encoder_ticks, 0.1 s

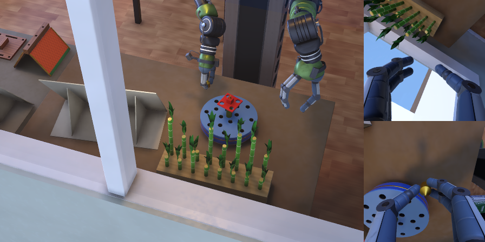R joints -44 -20 93 -34 -45 -122, 317 -54 97, 0 2 -100, -100 -7 0, 12, tips 0 -16 146, 12 13 147, -12 15 147. L joints 10 5 115 -26 -101 -73, 562 325 380, 55 -12 -83, -34 87 -35, 40, tips 0 29 145, 12 -28 147, -12 -28 147. Torso joints 840. Base. Camera 1700 464 1602, -59 -27 -76, -39 92 -2
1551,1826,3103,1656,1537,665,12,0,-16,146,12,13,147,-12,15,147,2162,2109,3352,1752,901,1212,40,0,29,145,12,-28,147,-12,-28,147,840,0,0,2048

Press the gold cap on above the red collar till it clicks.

1533,1891,3125,1675,1446,652,0,0,-11,144,12,11,146,-12,11,146,2162,2108,3354,1752,901,1212,40,0,29,146,12,-27,146,-12,-27,146,840,0,0,2048
